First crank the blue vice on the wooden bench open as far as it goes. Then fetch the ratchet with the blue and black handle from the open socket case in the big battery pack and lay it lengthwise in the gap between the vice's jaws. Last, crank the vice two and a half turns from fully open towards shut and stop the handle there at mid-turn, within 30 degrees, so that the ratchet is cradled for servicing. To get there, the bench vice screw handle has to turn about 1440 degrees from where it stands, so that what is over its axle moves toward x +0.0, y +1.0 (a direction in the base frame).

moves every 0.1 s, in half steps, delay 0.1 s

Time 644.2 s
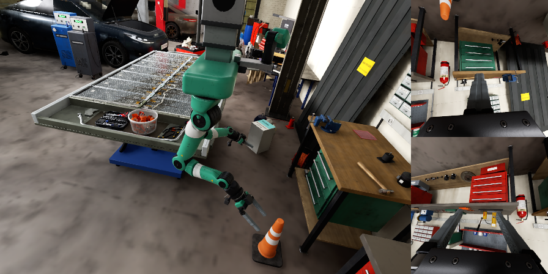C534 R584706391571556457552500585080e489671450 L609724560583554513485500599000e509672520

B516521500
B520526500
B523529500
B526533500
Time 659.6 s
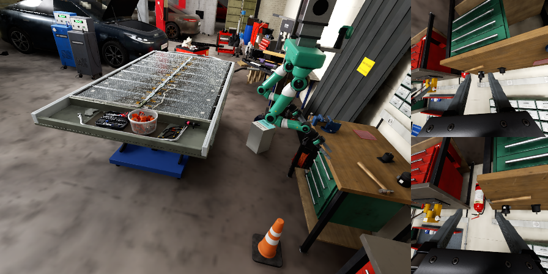C534 R727706526571556457552500585080e631671584 L729708629567556452557502582040e638663693

B457487501
B453486501
B449485501
B445484501
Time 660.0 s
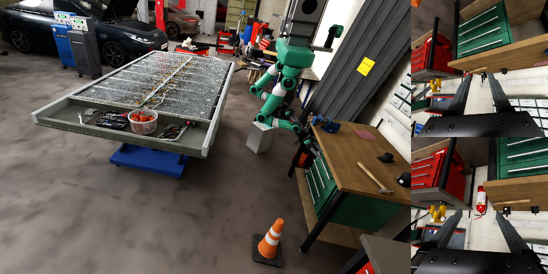C534 R710706524571556457552500585080e612671582 L712708627567556452557502582040e618663691

B442483501
B439482501
B436481501
B433481501
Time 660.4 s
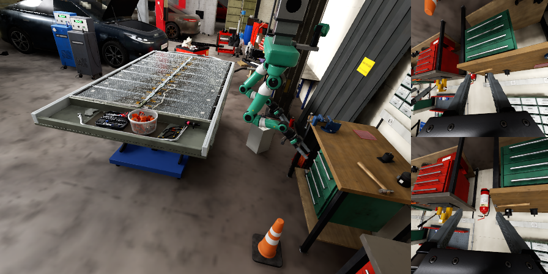C534 R686706522571556457552500586080e586671579 L686708625568556452557502582040e592663689

B431480501
B429479502
B427478502
B426478501
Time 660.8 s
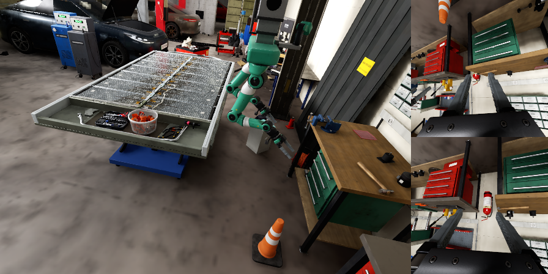C534 R656706519571556457551500586080e556671576 L656708623568556453556502583040e561663686

B425478501
B425478501
B425478502
B425478502
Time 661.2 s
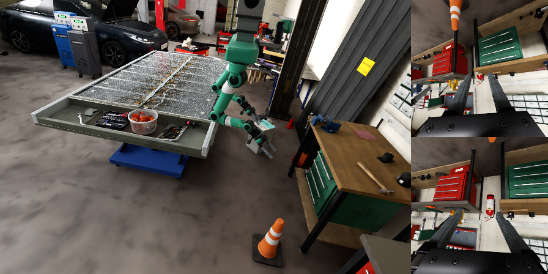C534 R620706516571556458551500586080e523671573 L620708619568556453556502583040e529663683

B425478502
B426478501
B427479501
L500500500 B429479501
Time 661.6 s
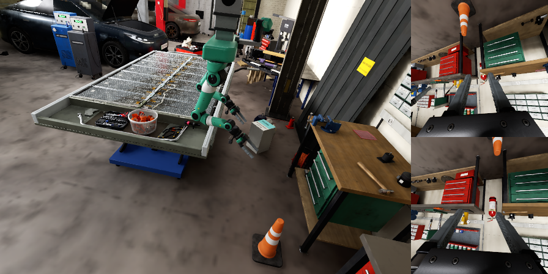C534 R588706513571556458551500586080e492671570 L588708616568556453556502583040e496663679

B431480501
B434481501
B436481501
B439482502
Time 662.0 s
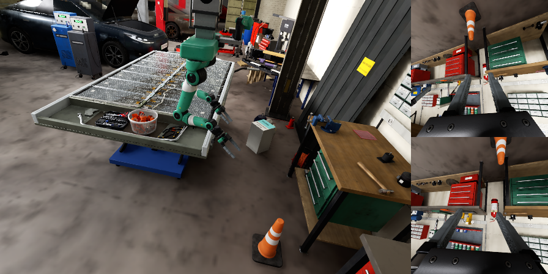C534 R563706511572556458550500586080e463671567 L562708614568556454555502583040e467663676

B442483501
B446484501
B449485501
B453486501
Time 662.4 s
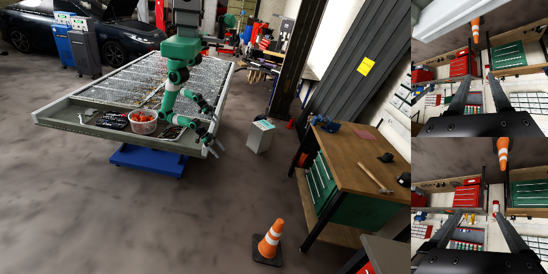C534 R536706508572556458550500587080e439671564 L535709611569556454555502584040e443663674

B458488501
B462489501
B467490501
B472492500
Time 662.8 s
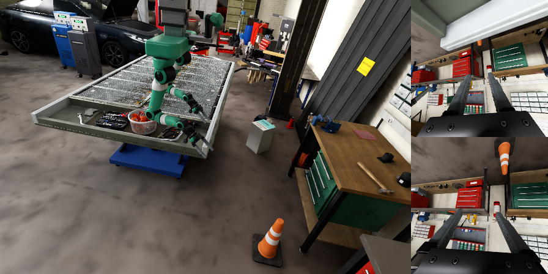C534 R522706506572556459550500587080e423671562 L520708610569556454555502584040e426663672

B477493500
B481495500
B486496501
B492498500
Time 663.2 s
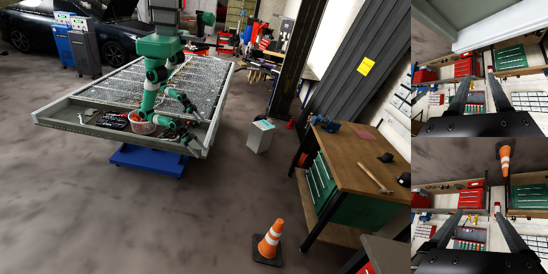C534 R512706505572556459550500587080e414671561 L510709609569556454555502584040e418663671

B497499500
B497499498
B492498494
B486496489
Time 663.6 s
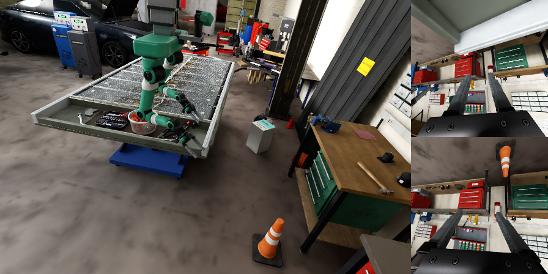C534 R510706505572556458550500587080e412671561 L509708608569556454555502584040e416663671

B481494485
B475493481
B470492476
B465491472
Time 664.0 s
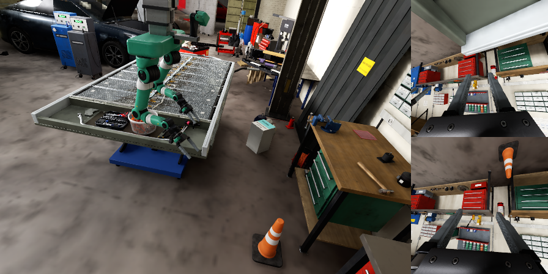C534 R497706501570556455554500584080e400671562 L500708604566556451559502581040e410663671

B460490469
B455489465
B451488462
B447487458
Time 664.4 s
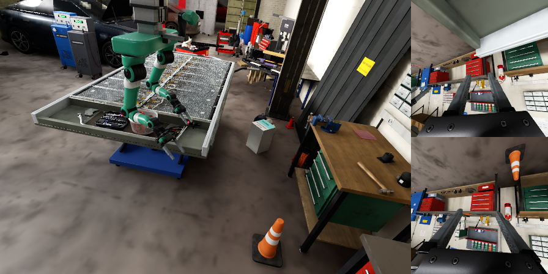C534 R466706495565556448563500578080e378671565 L480708597561556444567502574040e399663673

B443486455
B439485452
B436484450
B433484448
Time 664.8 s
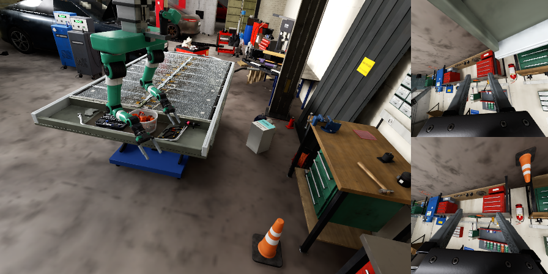C534 R426706492557556440573500569080e349671573 L455708591552556436577502564040e384663677

B431484446
B429483444
B427483443
B425483442
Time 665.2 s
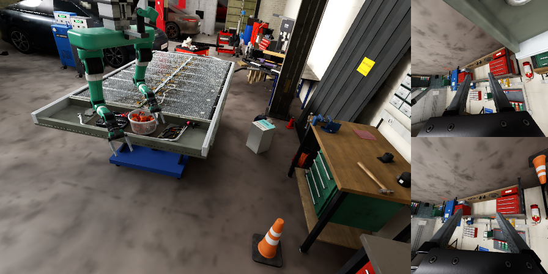C534 R379706495547556431583500556080e316671588 L423708588542556429586502551040e368663685

B424483441
B424482440
B424482440
B424483440
